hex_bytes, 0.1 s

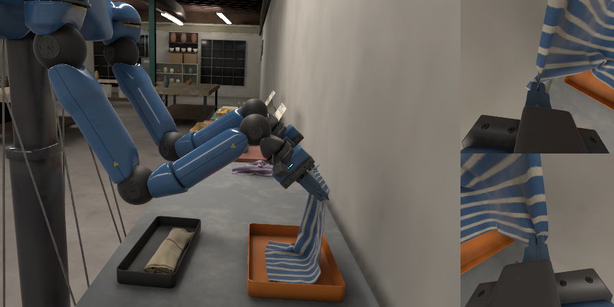R 229 301 915, 74 67 -4, 67 -74 -3, 3. L 240 281 1118, 74 67 -4, -67 75 4, 2. Base. Camera 1342, 1 22 98, 100 -4 0

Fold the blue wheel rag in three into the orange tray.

7FE7B47FE800800800F077F884A8017F18097FAFFF800800800
